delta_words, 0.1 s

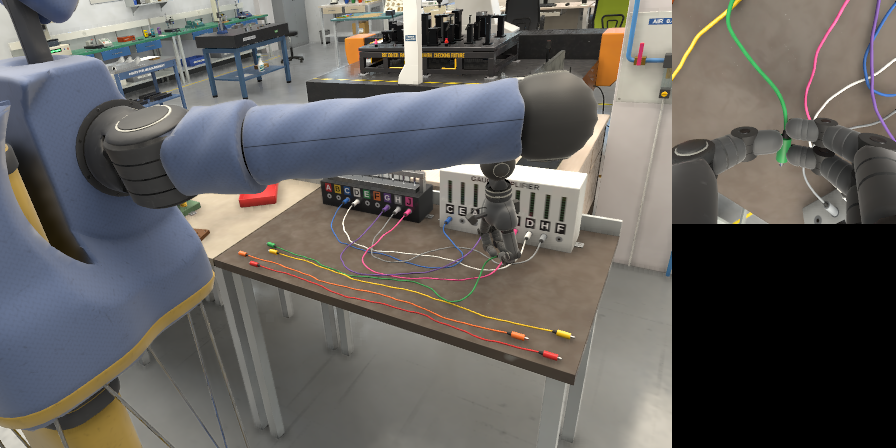R 349 698 1063, 10 99 5, -20 -3 98, 3, tips 0 -13 158, 15 11 158, -15 13 160. Base. Camera 779, -5 47 88, 99 10 0

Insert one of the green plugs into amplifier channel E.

R left 16 down 2 away 50 tipaway 2 ccw 10 close 3t500523483i500483490m500480488 B500500500
